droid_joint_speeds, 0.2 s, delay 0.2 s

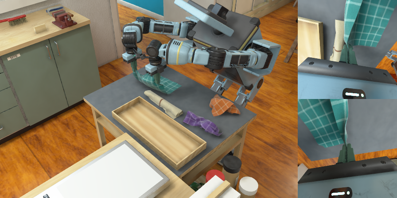R joints 137 46 -90 88 101 -102 -46, 557 -285 950, -4 0 -100, 100 0 -4, 3. L joints 141 -9 -96 51 -68 96 -30, 556 -78 963, -6 0 -100, -100 1 6, 2. Torso joints 306. Base. Camera 1425 945 1890, -48 -62 -62, -76 65 -6

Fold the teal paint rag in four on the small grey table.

[-0.03, 0.12, 0.03, 0.26, -0.03, 0.06, -0.03, 0.95, 0.07, 0.29, 0.01, 0.71, -0.01, -0.17, 0.53, 0.96, 0.000, 0.000, 0.000, 0.00]
